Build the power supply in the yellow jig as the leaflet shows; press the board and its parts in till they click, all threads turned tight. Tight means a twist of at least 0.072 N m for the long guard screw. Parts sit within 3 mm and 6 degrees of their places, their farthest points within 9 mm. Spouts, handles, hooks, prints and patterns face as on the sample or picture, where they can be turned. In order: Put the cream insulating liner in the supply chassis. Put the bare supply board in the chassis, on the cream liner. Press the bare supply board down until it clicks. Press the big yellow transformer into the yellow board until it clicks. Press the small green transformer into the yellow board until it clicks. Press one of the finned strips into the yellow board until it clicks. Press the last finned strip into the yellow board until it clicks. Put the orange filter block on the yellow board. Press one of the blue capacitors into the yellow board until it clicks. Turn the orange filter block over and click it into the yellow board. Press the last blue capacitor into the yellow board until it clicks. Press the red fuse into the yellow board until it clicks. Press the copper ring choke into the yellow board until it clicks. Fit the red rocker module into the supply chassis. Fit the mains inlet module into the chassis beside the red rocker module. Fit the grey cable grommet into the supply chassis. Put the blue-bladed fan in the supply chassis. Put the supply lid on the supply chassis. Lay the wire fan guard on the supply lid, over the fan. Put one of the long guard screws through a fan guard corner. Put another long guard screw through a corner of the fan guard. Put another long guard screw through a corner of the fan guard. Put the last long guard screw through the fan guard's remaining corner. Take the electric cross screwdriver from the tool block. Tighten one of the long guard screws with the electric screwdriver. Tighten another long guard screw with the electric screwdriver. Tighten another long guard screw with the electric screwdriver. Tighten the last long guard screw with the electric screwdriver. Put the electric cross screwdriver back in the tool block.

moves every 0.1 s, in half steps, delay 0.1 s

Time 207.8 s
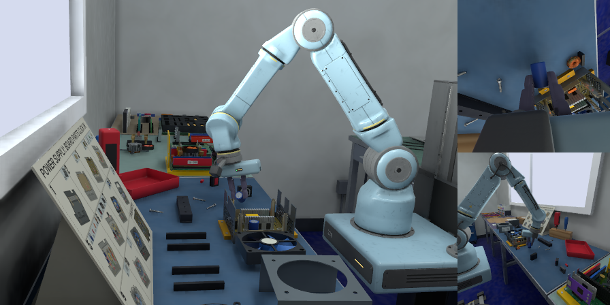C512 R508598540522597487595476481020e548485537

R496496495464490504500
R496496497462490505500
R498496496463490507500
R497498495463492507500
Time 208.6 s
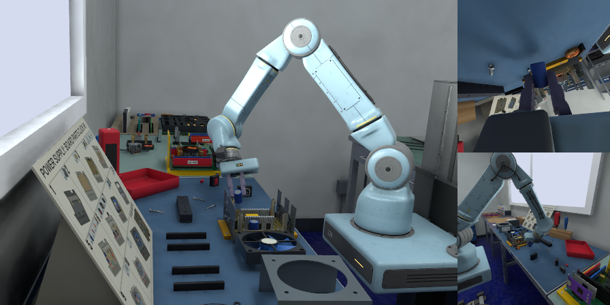C512 R507597538517579441598483506020e546490561

R496496497463494511500
R496498497465494510500
R496500497467494509500
R497506499473496509500e495536554
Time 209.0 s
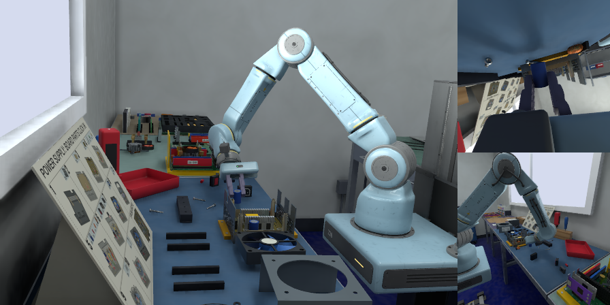C512 R506596537515564424599492513020e545496573

R500508500481498507500
R500506500491500504500
hold
hold
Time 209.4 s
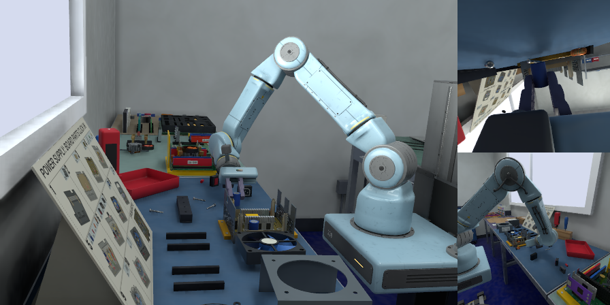C512 R506597537513553416599500516020e544502582

hold
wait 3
R500508500499500498500
R500514500
R500516500
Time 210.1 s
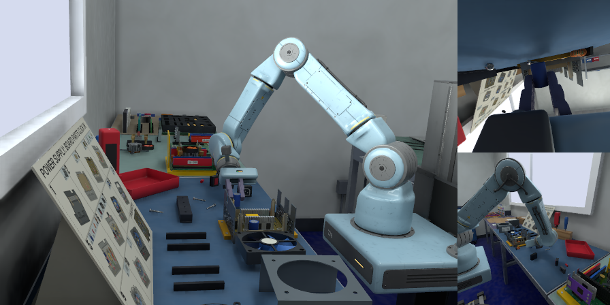C512 R506598537514553416599499516020e544503582

R500514500500500500510
hold
hold
R500502500
hold
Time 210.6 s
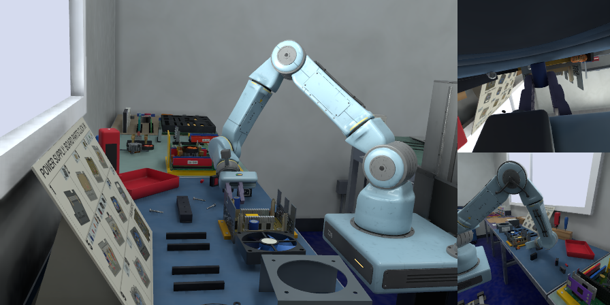C512 R506600537514552416599499516020e543505583

hold
hold
hold
hold
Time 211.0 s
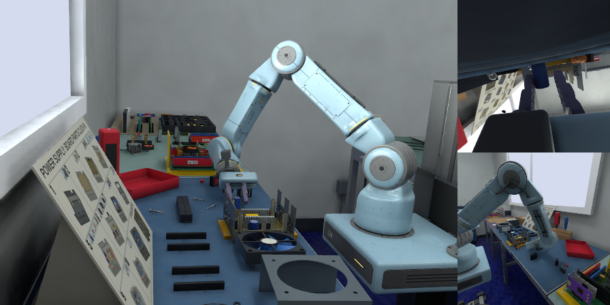C512 R506601537514552416599499516030e542505583

R497498499
R495498498
R496500500510500502500
R498500501519502502500
R500498500529504504500
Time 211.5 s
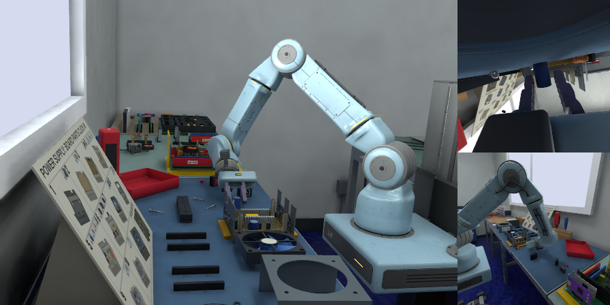C512 R505601537513557419599499515030e542504581

R499500503535504503500
R498500501538504504500
R498500501538506504500
R499500503538506504500
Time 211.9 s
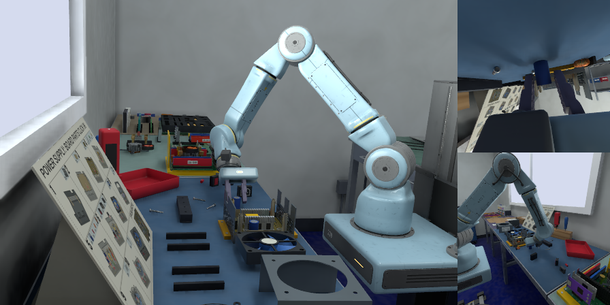C512 R505601537509576435599498512030e545495570

R499500503540504505500
R499498503540504505500
R501498502538504504500
R499500503538504504500
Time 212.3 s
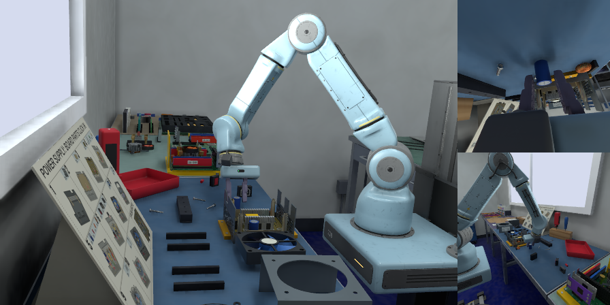C512 R505600538505591460600498508030e548487555

R499500503539506503500
R501498502539506503500
R501498502538504504500
R498498501529502504500
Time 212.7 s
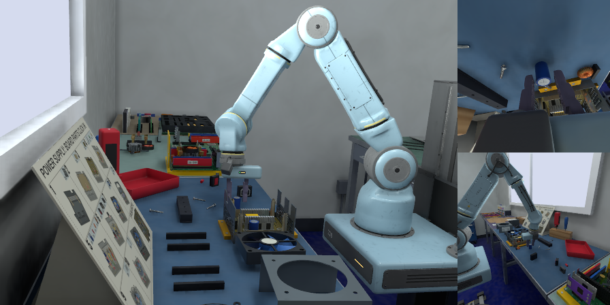C512 R505600538503599484600498504030e551483540

R501500502519502502500
R504500503512502501500
R504500500
R504500500
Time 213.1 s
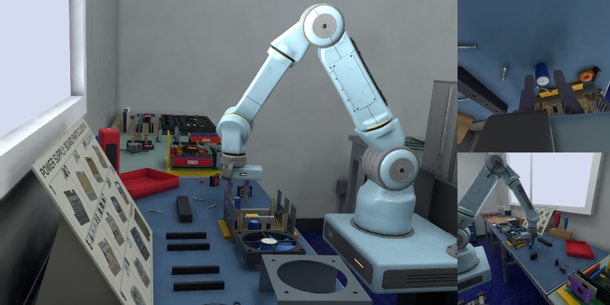C512 R505600539501600500600499502030e552483531

hold
R500500500
R500500500500500500470
R500500500
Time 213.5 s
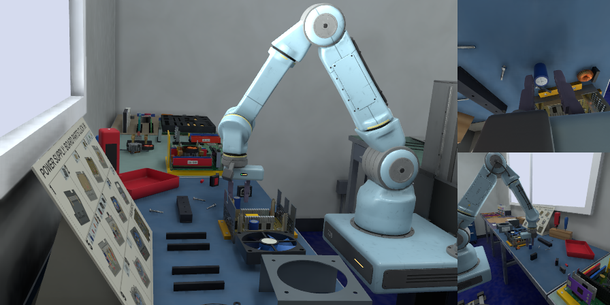C512 R506600539501600500600499502030e552482530

hold
hold
hold
hold
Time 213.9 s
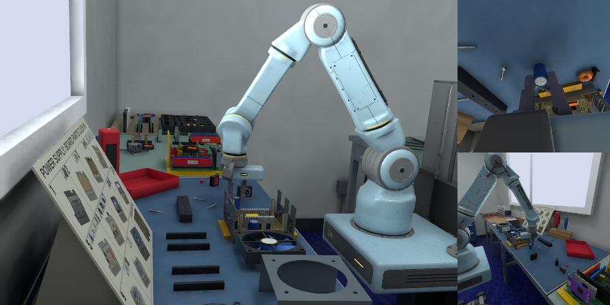C512 R506600539501600500600499502020e552482530

hold
hold
R504480489
R509462478500498500500
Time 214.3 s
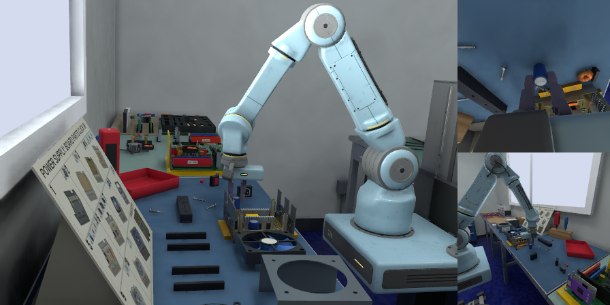C512 R506600539501600500600499502020e552482530

R512462470
R512472470500498500500
R511482472500498500500
R511484472
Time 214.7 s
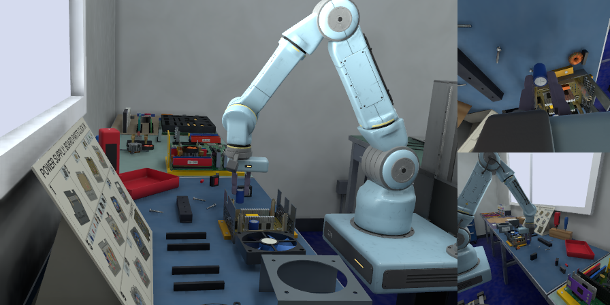C512 R508592532501600500600499503020e559479527

R515480462500496500500
R520474450
R519476453500496500500
R514484464
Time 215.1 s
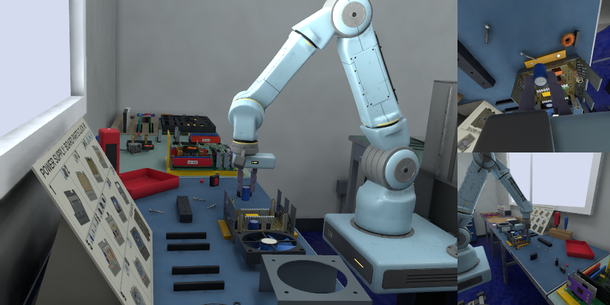C512 R511588523500600500600500506020e565476525

R510488471499498498500
R514490469500496500500
R519490453500496500500
R527488431500494500500
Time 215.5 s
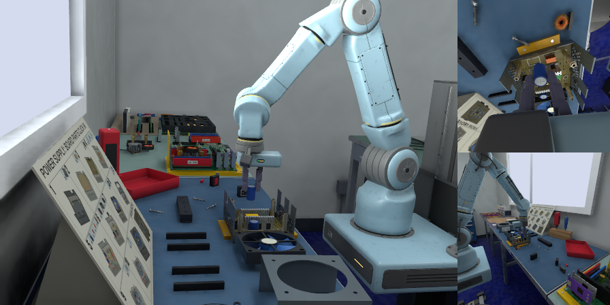C512 R513585518501600500600499508020e569475522

R532490415500492500500
R534496415500494500500
R531506423500494500500
R524516439500494500500
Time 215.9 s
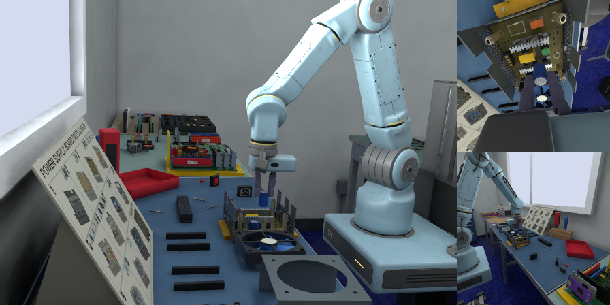C512 R520584499501600501599499513020e574474517

R515532462
R510544480
R505548491
R501542497
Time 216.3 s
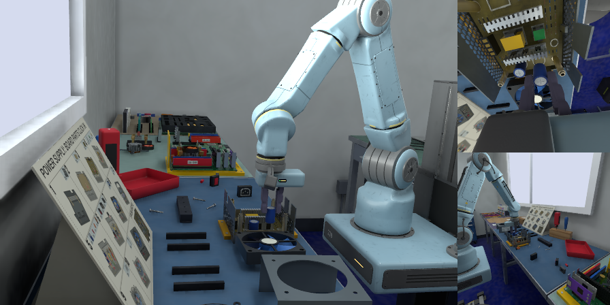C512 R523591491501600501599499515020e571476511

R498526501
hold
hold
hold
hold
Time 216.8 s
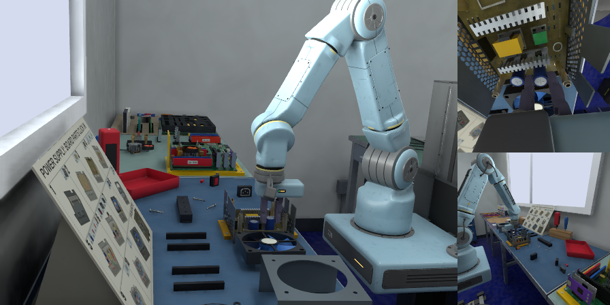C512 R523596491500600501599499515020e567478509

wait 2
R500504500
R500510500
R502512499
R502508499
R500504500
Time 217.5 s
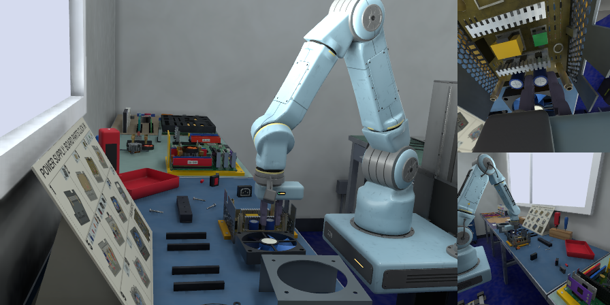C512 R523597491501600501599499515020e566479508

hold
hold
R500510500
R500518500
R500524500
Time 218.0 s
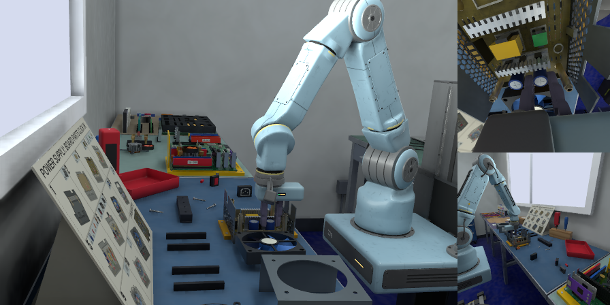C512 R523598491500600501599499515020e566479508

R500530500
R500530500
hold
hold
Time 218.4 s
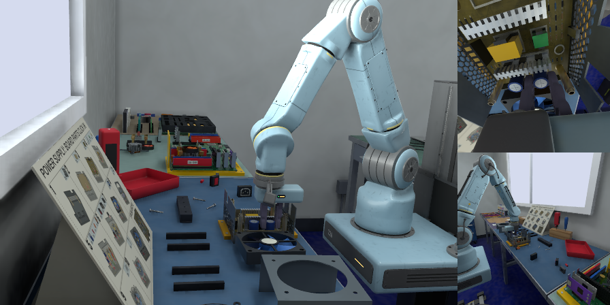C512 R523599491501600501599499515020e565480507

R500512500
R497502499500500500510
R497500499500500500507
hold
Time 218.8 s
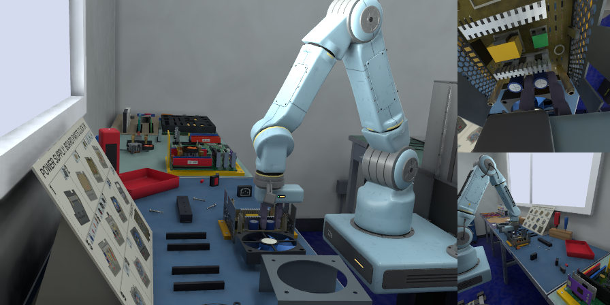C512 R523599491501600501599499515021e565480508

hold
hold
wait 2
R500498500
R498488501
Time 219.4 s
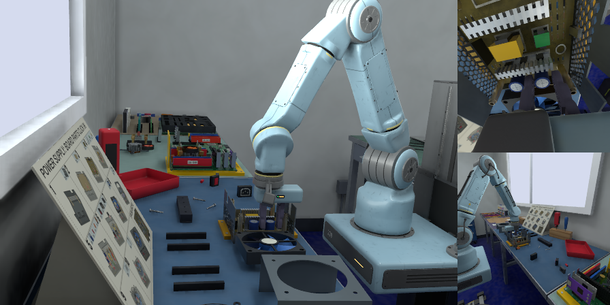C512 R523599491501600501599499515027e565480507

R498472501
R497456504
R494448512
R483460539500504500500
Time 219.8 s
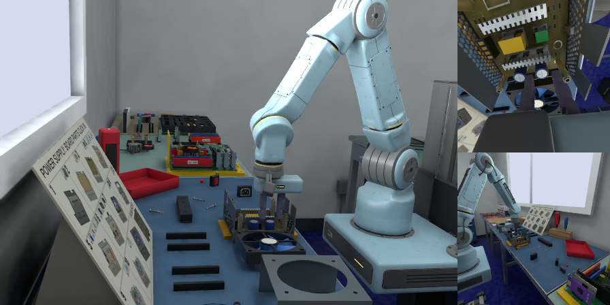C512 R523593491501600501599499515027e568477510

R473478564500506500491
R464494582500506500500
R464502586500508500500
R460508593500508500500e469504537
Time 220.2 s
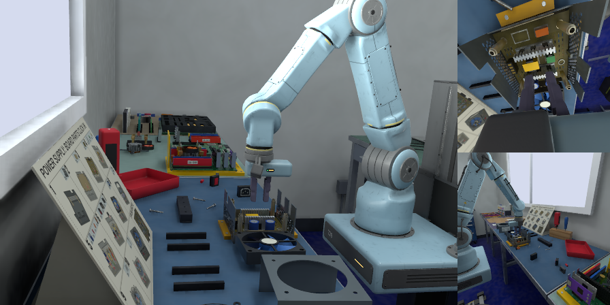C512 R517588506501600500599499511018e570475517

R459508598500508500500e465508542
R457508603500510500500
R458508601500510500500
R458510601500508500500
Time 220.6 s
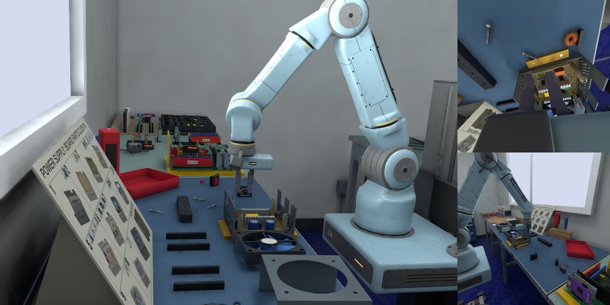C512 R508589527501600500600499504018e563477525

R457508603500508500500
R457508603500508500500
R459508602501508502500
R458510601503508501500
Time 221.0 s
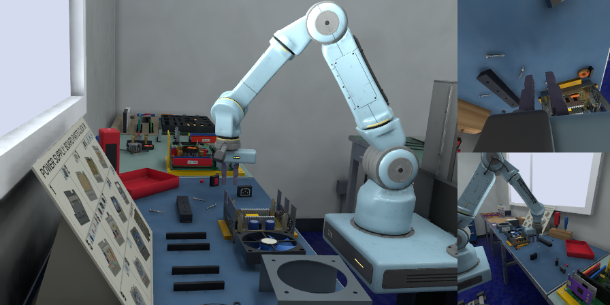C512 R500591549501600499600499498018e555480534

R456508601502510499500
R456508601500510500500
R458508601500508500500
R460508597500508500500
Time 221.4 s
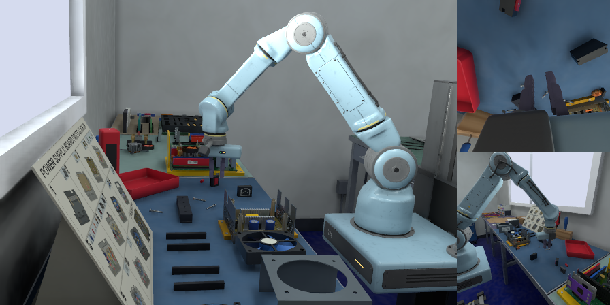C512 R491593572501600500600499491018e546487544

R461510594501508502500
R464512586501508502500
R468516580500506500500
R475526559500504500500
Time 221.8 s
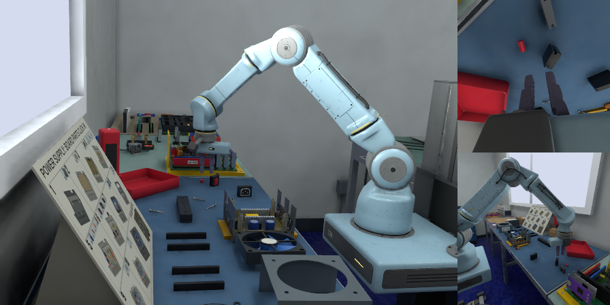C512 R483595592501600500599499485018e539495555

R484532536501504502500
R492522515
hold
hold
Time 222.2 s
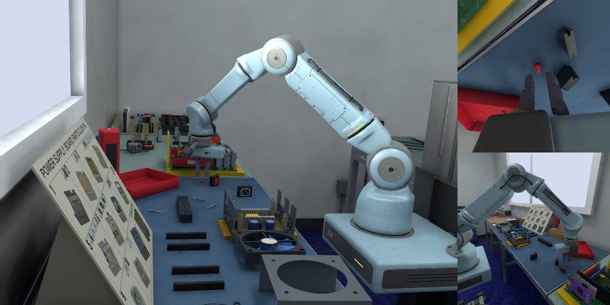C512 R480600599501600500599499483018e534501560

R500500500
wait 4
R500514500
R500526500e494512510
R500528500500502500500e494512510
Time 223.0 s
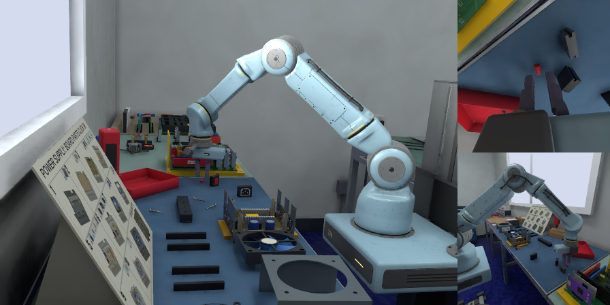C512 R480602599501600500599499483018e534502561

R502520499
R504510498
R506504499
hold
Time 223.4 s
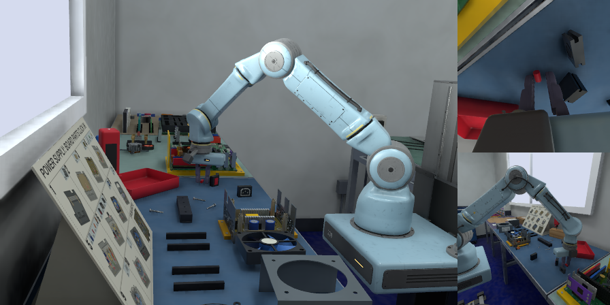C512 R481606599501600500598499483018e533504562

hold
hold
R500498500500500500482
hold
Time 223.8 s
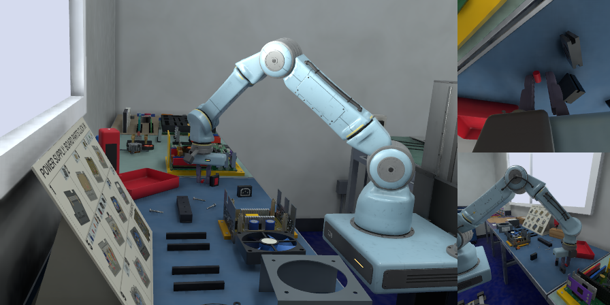C512 R481606599501600500598499483018e533503562

R500500500
hold
hold
hold
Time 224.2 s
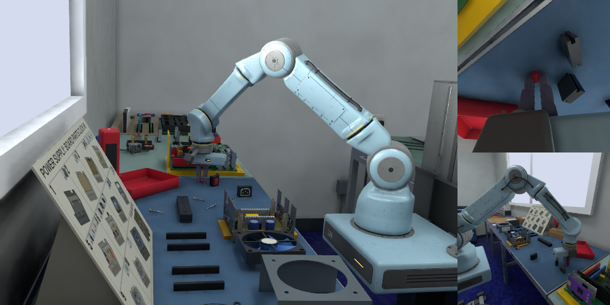C512 R481606599501600500598499483008e533503562

hold
hold
R500476500
R501454497
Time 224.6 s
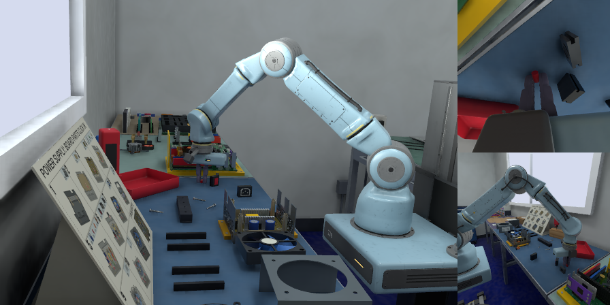C512 R481606599501600500598499483008e533503562

R505446496500502500500
R506458495
R510472493499504498500
R516482488500506500500
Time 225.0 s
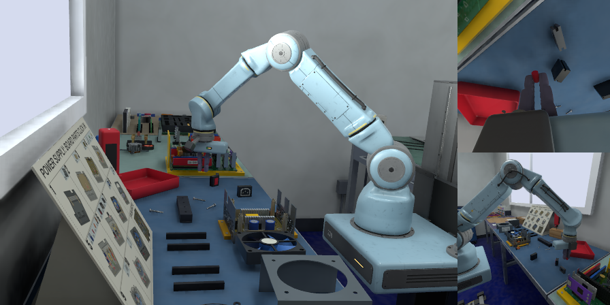C512 R482595598501600500598499481008e537498560

R525488479500510500500
R534492470500514500500
R532496474500514500500
R523500480500510500500
